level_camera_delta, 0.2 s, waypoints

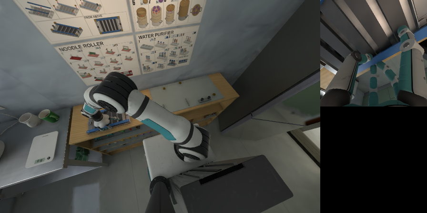R -402 792 295, 0 100 0, 29 0 -96, 17, tips 0 -18 147, 89 -29 146, 10 12 146, -10 12 147, -89 -29 145. Base. Camera 1631, 0 86 51, 100 0 0

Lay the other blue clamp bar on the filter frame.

R500501501500501499484t499521487i500500500m500487494r499487495l500499500 B500500500
